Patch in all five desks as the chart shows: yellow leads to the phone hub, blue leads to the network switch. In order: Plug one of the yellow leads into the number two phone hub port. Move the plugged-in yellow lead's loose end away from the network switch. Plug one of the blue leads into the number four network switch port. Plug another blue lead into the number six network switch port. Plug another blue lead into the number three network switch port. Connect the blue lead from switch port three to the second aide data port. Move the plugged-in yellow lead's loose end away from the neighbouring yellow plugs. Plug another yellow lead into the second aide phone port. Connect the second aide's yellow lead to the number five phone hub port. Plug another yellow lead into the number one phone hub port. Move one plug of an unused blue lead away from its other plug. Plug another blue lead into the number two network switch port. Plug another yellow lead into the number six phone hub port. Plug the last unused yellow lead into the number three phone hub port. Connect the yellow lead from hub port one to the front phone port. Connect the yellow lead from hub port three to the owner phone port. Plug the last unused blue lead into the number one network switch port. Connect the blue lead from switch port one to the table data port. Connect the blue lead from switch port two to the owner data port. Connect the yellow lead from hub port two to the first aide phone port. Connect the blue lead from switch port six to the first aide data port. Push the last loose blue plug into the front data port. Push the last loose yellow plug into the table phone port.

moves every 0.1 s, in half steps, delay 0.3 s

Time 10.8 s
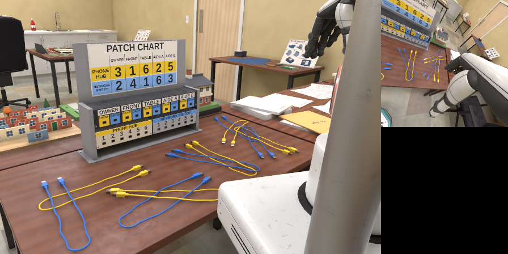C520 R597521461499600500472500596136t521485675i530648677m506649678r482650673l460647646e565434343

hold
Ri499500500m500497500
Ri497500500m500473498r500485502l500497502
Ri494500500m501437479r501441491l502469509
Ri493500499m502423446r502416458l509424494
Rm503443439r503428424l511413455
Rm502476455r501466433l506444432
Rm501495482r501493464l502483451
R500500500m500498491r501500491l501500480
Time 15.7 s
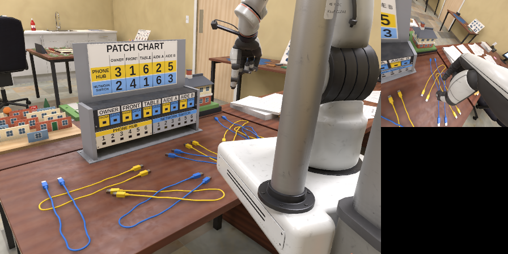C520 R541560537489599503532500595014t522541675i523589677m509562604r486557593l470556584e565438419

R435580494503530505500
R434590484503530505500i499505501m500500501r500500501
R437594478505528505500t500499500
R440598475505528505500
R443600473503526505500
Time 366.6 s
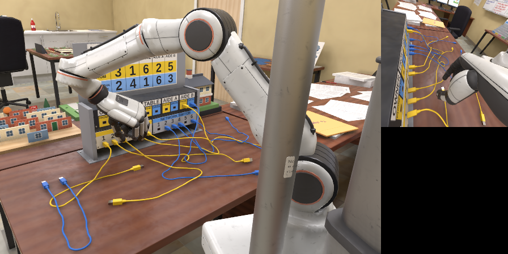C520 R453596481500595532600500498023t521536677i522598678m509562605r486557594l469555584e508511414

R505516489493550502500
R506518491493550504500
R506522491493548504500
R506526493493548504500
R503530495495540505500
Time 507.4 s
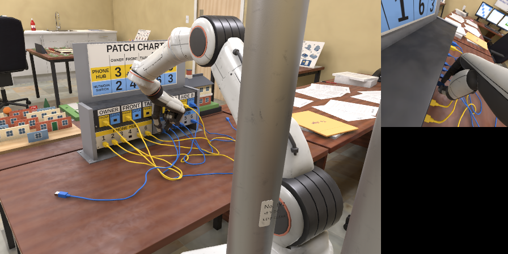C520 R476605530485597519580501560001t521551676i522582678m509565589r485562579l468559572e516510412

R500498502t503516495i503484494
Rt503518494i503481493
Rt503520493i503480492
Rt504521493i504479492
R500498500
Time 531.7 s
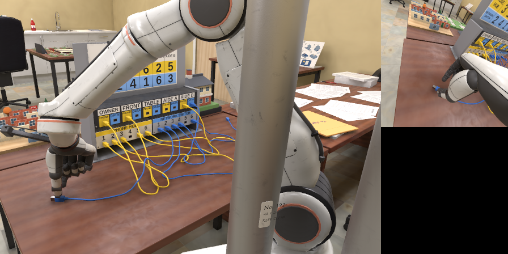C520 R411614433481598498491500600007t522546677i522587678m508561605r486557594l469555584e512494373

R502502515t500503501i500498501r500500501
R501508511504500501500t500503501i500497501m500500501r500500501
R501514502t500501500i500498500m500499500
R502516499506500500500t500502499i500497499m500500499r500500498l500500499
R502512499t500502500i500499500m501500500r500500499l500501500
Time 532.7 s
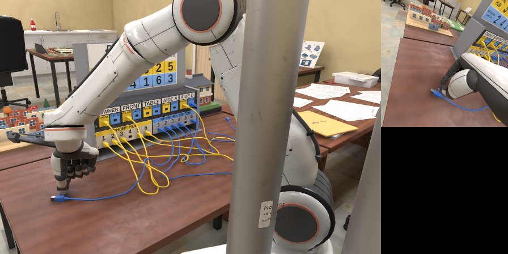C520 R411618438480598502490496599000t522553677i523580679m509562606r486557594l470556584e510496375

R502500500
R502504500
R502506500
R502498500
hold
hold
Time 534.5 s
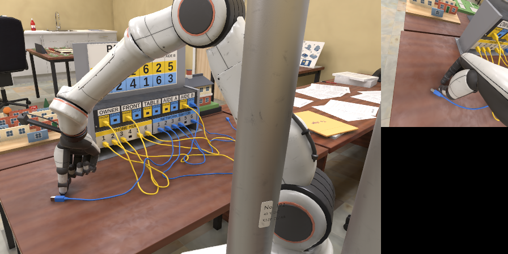C520 R411618437484594468489530595000t521553676i523580678m509562606r486557594l469555585e509498382

R502498492476500498500
R503498488482500498500
R503496486488500499500
R502496482
R504498483498500500500
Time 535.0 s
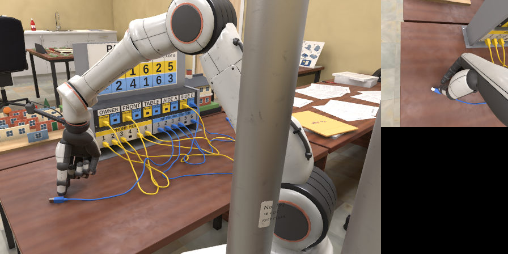C520 R411617434486585449490550586000t521553676i523580678m509562606r486557594l469555585e507501388

R504498484
R503498486
R503498488
R504498493
R503498497
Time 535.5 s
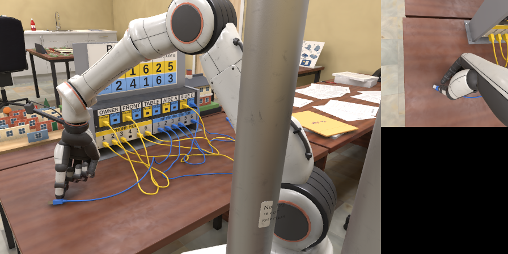C520 R412617430487584448490551585000t521553676i523580678m509562606r486557594l469555585e507501387

hold
hold
R502494490512496503500t500495501i499505500
R505492481524492504500
R506492475532490506500i499505500
R507498479533490506500
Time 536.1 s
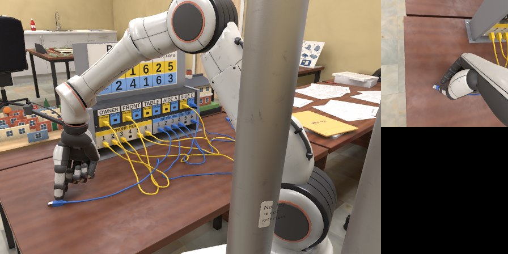C520 R412617429487585449490550586000t521553676i523580678m509562606r486557594l469555585e508500385

R507500481533490506500
R506502483532492506500
R504502483531494508500
R504504484529494507500
R503504488523496506500
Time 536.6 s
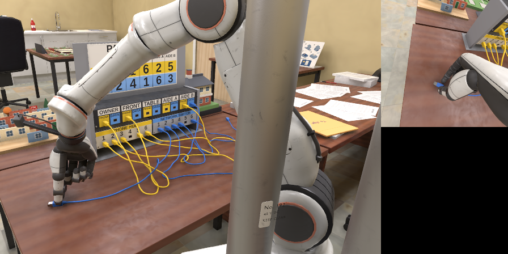C520 R413618425485596477479520596004t521548677i522584678m509562606r486557594l469555585e514494375

R501504494516500504500
hold
R502500499502500500500
hold
hold
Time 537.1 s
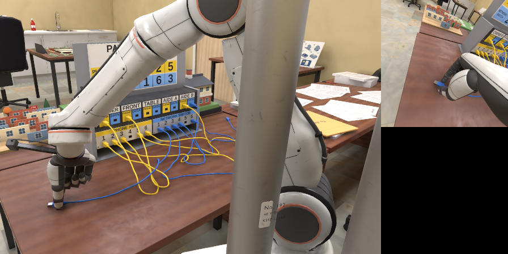C520 R413619424481598495476500597004t521548677i522585678m509562606r486557594l469555585e515493371

R501500502t500505500i500498501
R501502502t500507500i500496501
R501504502i501495500
R502506500t501504499i501497499
R502508500t501509497i501493497m500500498r500500498l501500498
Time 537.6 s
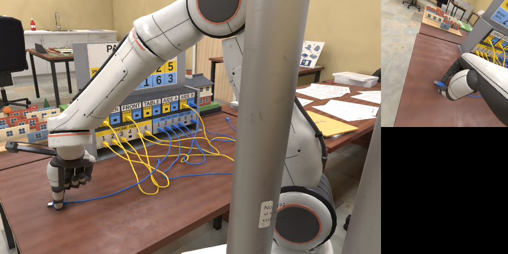C520 R413619424481598495476500597002t521549677i522584679m509562606r486557594l469555585e515493371

Rt502514495i502488496m500499495r500500496l501501496
R502508500500504500500t502517494i502485495r500500496
R501510502502506500500t502516495i502486496m500500495r500500496l501501496
R501512502502504500500m500500495r500500496l501501496
R504514501r500500496
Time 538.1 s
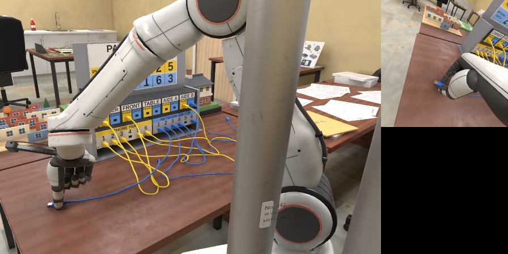C520 R413619424481598495477501597000t521551677i523582678m509561602r486557591l470556581e515493371

Rm500500496r500501496l500501497
Rt503516495m500500496r500501496l500501497
hold
Rm500500496r500501496l500501497
Rt504520494i503483494m500501496
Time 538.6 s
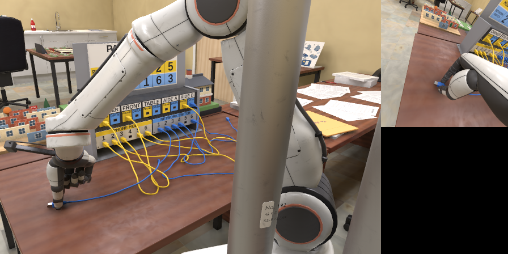C520 R413619424480598495478500598000t520551677i523581678m509562596r486557585l470558576e514493371

R504504501t505532488i505472488r499502498
R504492501t506540482i507464482m500501498r499502499
R501478502t506540482i507463482r499502499l500500499
R502468500t505534486i506469486m500501498r500502498l500501499
R502478500t504527490i504475490m500501497r500501497l500501498
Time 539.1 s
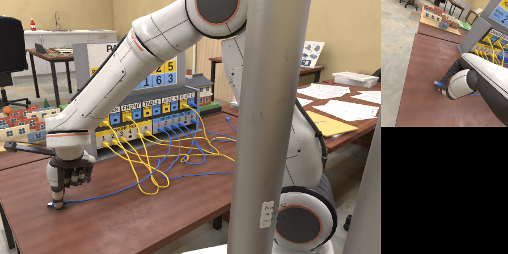C520 R413619424481598495479500598000t521552677i523581678m509563591r486559581l469559573e515493371

Rt503519494i502482494m500501497r500502498l500501498
Rl500500499
Rt504520494m500499500
hold
R504490501
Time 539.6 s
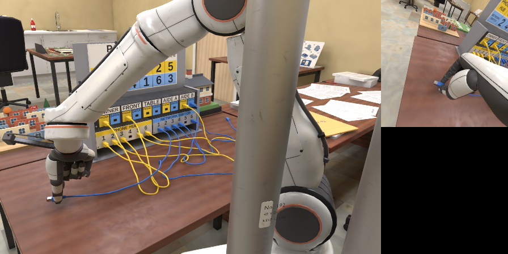C520 R413614424481598496479500598000t521552677i522581679m509565588r486561578l468560571e517492371

R510476502
R522464510500502500500
R545460519500506500500
R567456529500512500500
R585452538500518500500t503522493i504479492m500500501r500500501l501500501
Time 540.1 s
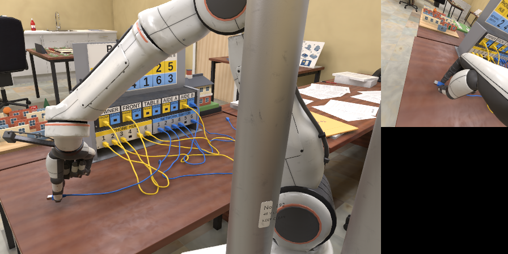C520 R415610425481598496479500598000t521552677i522582679m509564588r486562578l468560571e521490370

R594452544500522500500t503525491i504475490
R599456549500528498500t504529489i505472488
R598462553500530498500t504533487i506468486
R597468557500530498500t505537484i507465483
R596472561499532498500t506540482i508462481
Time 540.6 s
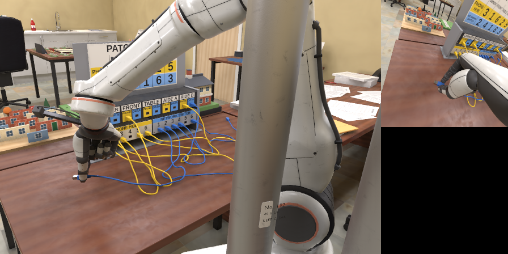C520 R438598436479598499497500600000t521552677i522581679m509564589r486562579l469560572e538486365

R598476563499534496500
R595478565501536496500
R595478567503536497500
R592478570502536499500
R586476575500536498500
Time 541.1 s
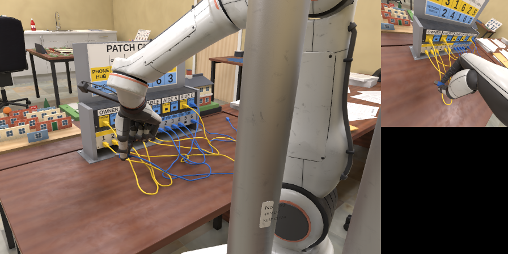C520 R462592451480598504524501597000t521553677i523581678m509564589r486562579l469560572e548485362

R578474583501536496500
R564474592501534496500
R547472602503532497500
R528472610503530497500
R513472614503528497500
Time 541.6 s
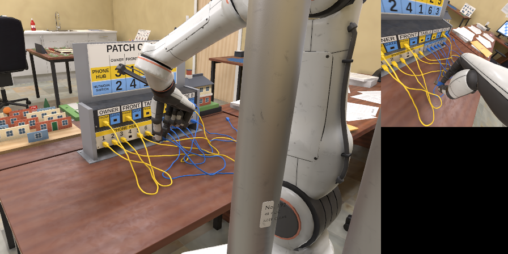C520 R485585471482598510554502584000t521553677i523581678m509564589r486562579l469560572e546485365

R503474614502524499500
R499480605502520499500
R493494585502514499500
R489506561
R489514536504502501500
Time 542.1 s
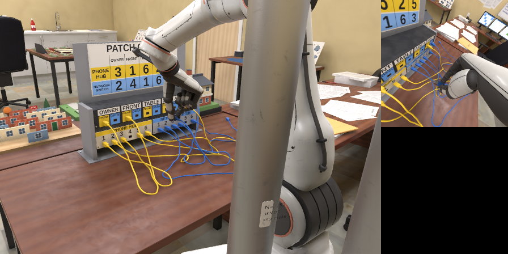C520 R490578501486598513573501568000t521553677i523581678m509564589r486562579l469560572e533491386

R492512517504502501500
R497506505t505537484i507464483
Rt504531488i505470487m500501498r499500499l500500499
Rt503523492i504477491m500501497r499501498
Rt502519494i500481493m500501498
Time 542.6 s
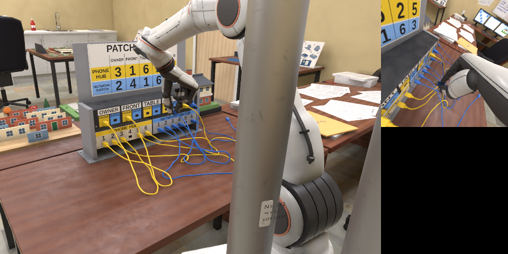C520 R487580513487598514577500564000t521553677i523581678m509564589r486562579l469560572e528495395

R500498498t505518494i495481492m500500501l501500500
Rt507519494i501481493r500499500
hold
hold
hold
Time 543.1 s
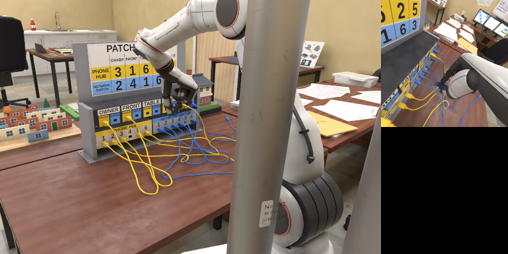C520 R487580513487598515577500564000t521552677i523581678m509564588r485562578l468560571e528495394

R500500500
R489506510501508502500t501518494i502484494r500500501l501499501
R476512523503518503500t501516495i502485495
R466518531503528503500
R460520535505532505500t502518494i503483494
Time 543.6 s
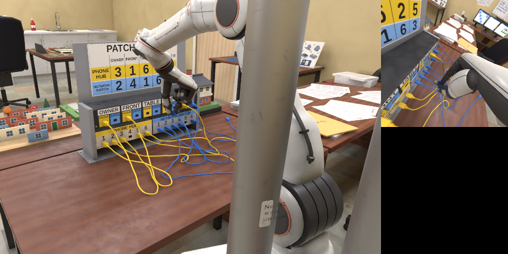C520 R486581514487598516578500562000t523552677i522582678m509565588r486561579l468560571e527496396

R465516533505526505500t502520493i503481493
R475508527503516503500t503522492i504479492
R483500518t503523492i504477492
R489498512t503525491i505476491
R496498507t502522492i503479492
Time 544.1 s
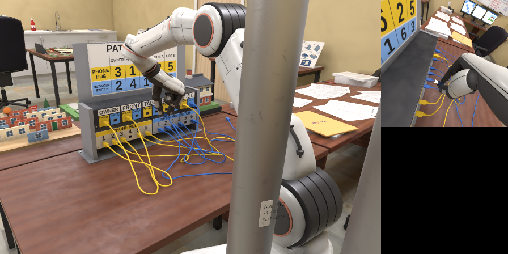C520 R476585524488597522591501542000t522552677i522582678m509565588r486561579l469559572e516508408

Rt501514496i501485495r500501499l500501500
Rt501511497i499488496
Ri501488496
Rt502512496l501500500
Ri502489496
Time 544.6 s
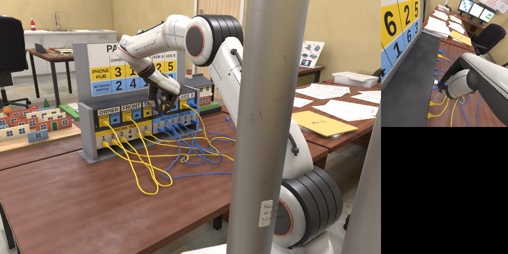C520 R475585526488597522591501542000t522552677i522582679m509565588r486562579l468560572e514510410

hold
hold
hold
hold
hold
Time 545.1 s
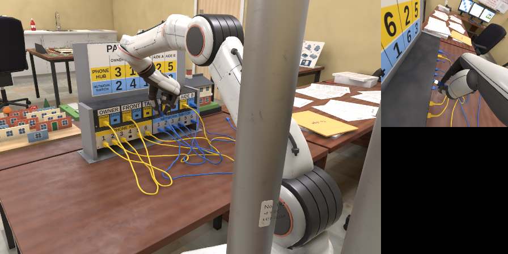C520 R475585526488597522591501542000t522552677i523582678m509565588r486562579l469560572e514510410

hold
R501496502500480500500
R499494504500464500500
R499494504502472500500t502513496i502487496
R499496506t502515495i502485495r500499500
R499498506t502517494i503483494
R499498504t502515495i502485495
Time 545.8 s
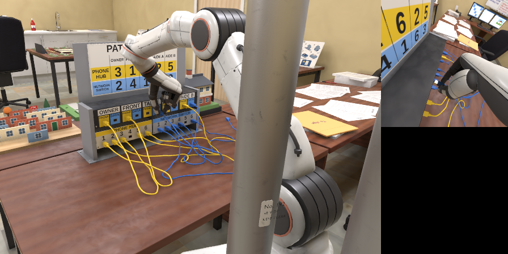C520 R474585527485597520581501558000t522552677i523582678m509565588r486562579l469560572e517506407

R499498504t502511497i502488496r499500500
Rt502513496i502486495
R498498501t503515496i503483495
Rt503518495i503481494
Rt503516495i503484495
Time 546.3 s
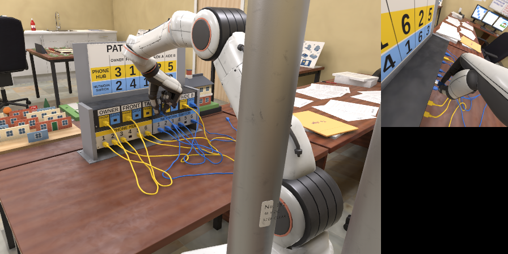C520 R473585528485597520582501558000t521552677i523582678m509565588r485561579l469560572e517507408

Rt502511497i502488496
hold
hold
R500498500500504502500t502513496i502486495
R497498503500508502500t502514496i502485495
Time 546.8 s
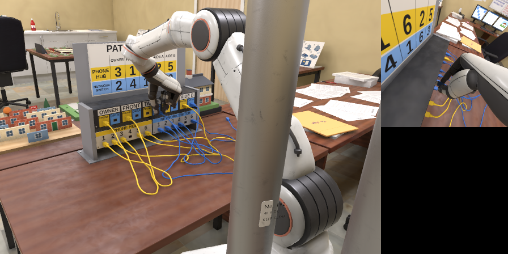C520 R473585528485597520582501558000t522552677i523583679m509565588r485561579l468560572e517507408

R495498505500506500500t502516495i502483494
R495496505502504500500t503519494i503480493
R500498502509504506500t504522492i504477491
R503500497514502512500t504525491i504475490
R503498497510500511500t505528490i505472489
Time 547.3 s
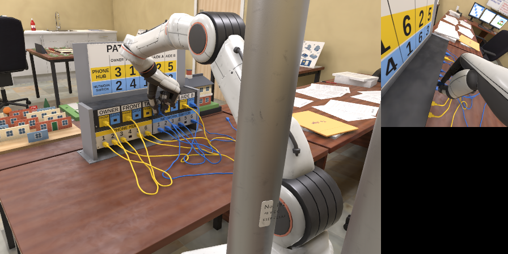C520 R472585529485597521584501554000t521552677i522582678m509565588r485561579l468560572e515509410

Rt506530488i506469487
hold
hold
R502494499493494494500t505528489i505471488
R505494495488490489500t505526490i505473489
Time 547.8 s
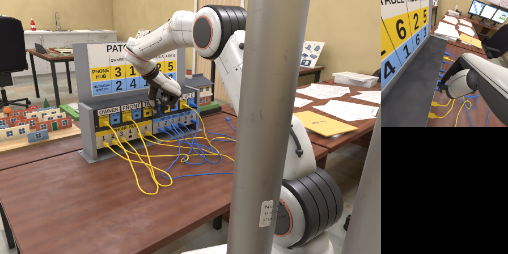C520 R472585529480594527585503553000t521553677i522582678m509565588r485561579l468560572e518506407

R510496492490492491500t504525491i505474490
R514496487497496497500
R514496485t502524491i504475490
R511496488t502521493i502478492
R508498494t501514496i501485495r500501499
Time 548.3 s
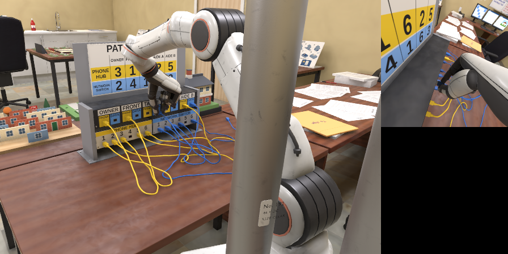C520 R473585527484597520582501558000t522553677i524582679m509565588r485561579l468560572e517506407

Rt502511497i502488497
Ri502488496
hold
hold
R500496502500496500500
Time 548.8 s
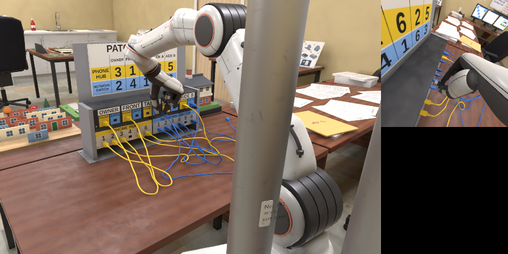C520 R475585526484597520582501558000t522552677i522582679m509565588r485562579l469560572e518505406

R499496504500492500500
R499496506
R497496505
R495498503
R497498503
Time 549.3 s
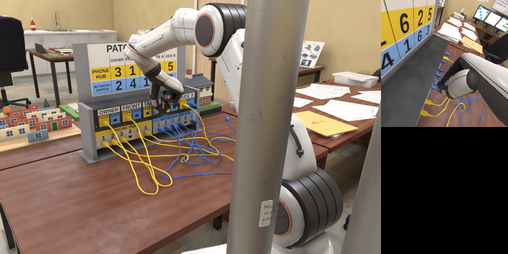C520 R474584527483597520580501561000t522552677i523582678m509565588r485562579l469560572e519505406

hold
R500498502
hold
hold
hold
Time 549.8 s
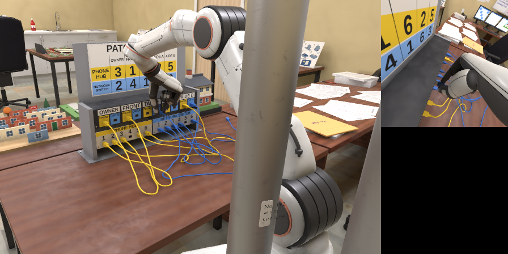C520 R473585528483597520580501561000t522552677i523582678m509565588r485562579l468560572e518506407

hold
hold
Rt501512496
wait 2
R500498502500504500500t500513496i502486496
R497498503500508500500t501515495
R495498505500506500500t502517495i503483495
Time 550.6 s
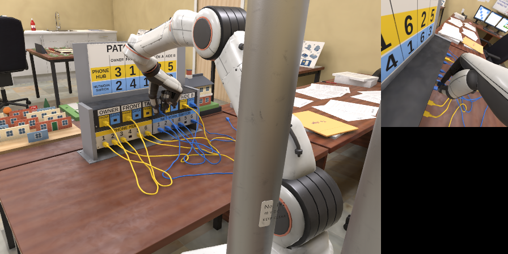C520 R473584528483597520580501561000t522552677i522582678m509565588r485562579l469560572e518506407

R495498505502504500500t503519494i503480493
R498498501507504506500t504521493i504476491
R501500496512502511500t505524491i505474489
Rt505527490i505471488
Rt506530488i506469486
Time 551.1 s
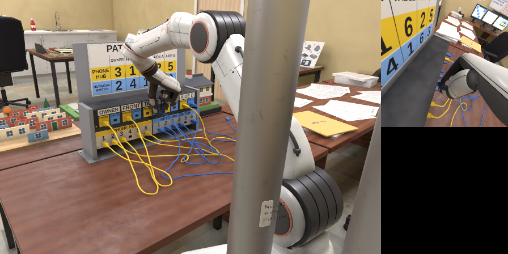C520 R472584529484596521583501556000t520553677i522583679m509565588r485562579l469560572e516508409

R500496500t505530488i506469487
hold
Rt505529489i505471488
R503496497495494497500t505527490i505472489
R505496495490490491500t505526490i505473489
R508496492492492492500t504525491i505474490
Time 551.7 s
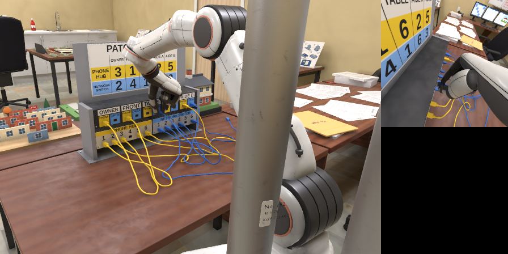C520 R472585529481595525583502556000t520553677i522582678m509565588r485562579l468560572e518506407

R512496486497496497500i505475490
R514496485t502524491i504475490
R511496488t501517494i502481493
Rt501511497i500488496
hold
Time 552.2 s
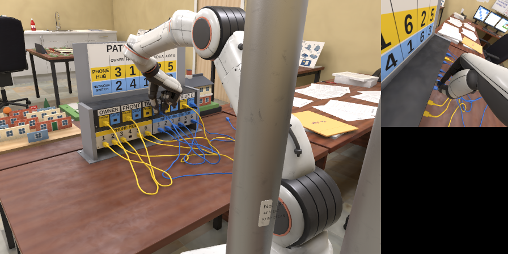C520 R474584526484597519580501560000t522553677i524582679m509565588r485562579l468560572e518505406

R502498499
hold
hold
R503498503
R504498507
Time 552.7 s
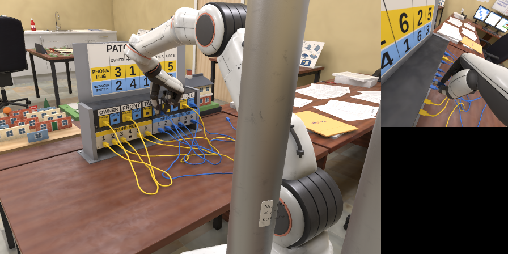C520 R475584526484597519580501560001t522551677i523582678m509565588r485562579l468560572e519504406

R502498509
R499498506
R497498505
R497498503
R500498502
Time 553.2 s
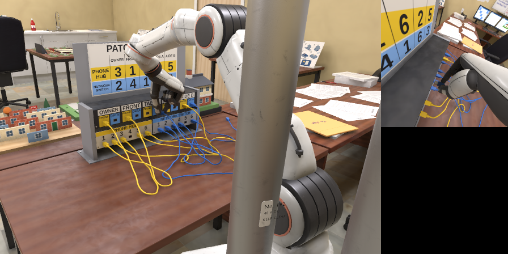C520 R475584528484597519580501560001t522551677i523582678m509565588r485562579l468560572e518505407

hold
Rt502513496
R500498500t502516495i502485495
Rt502518494i503483494
Rt503520493i503481493
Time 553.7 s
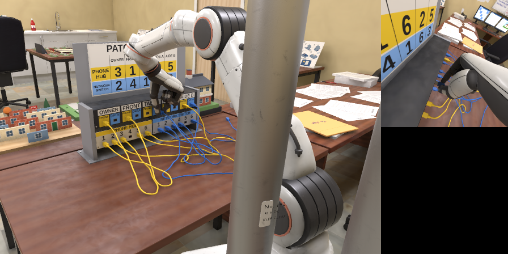C520 R474584528484597519580501560000t521552677i522582678m509565588r485562579l468560572e518506408

Rt503523492i504477491
R500498502t503524492i504476491
R500498502502502500500
Rt504523492
hold
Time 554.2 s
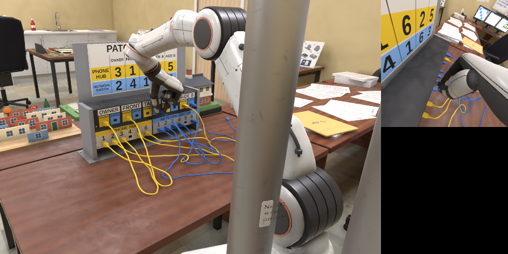C520 R474584528484597519580501560000t520552677i522582678m509565588r485562579l468560572e518506408

hold
R502498499500498500500
R503496495
R506496493500498500500
R508498492t503517495i503483494
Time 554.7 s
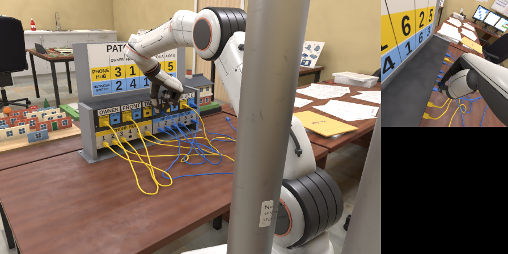C520 R474584528484597520580501560000t520552677i522582678m509565588r485562579l468560572e518506408

R511498490t503511497i502489496
R508498492
hold
R503498497
hold
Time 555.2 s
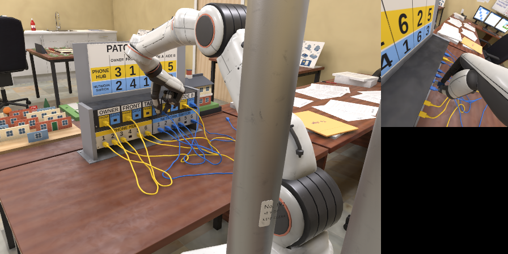C520 R476584527484597520580501561000t522552677i523582678m509565588r485562579l468560572e519504406

hold
R496498499
R490500498
R490500500
R495498505
R499498506
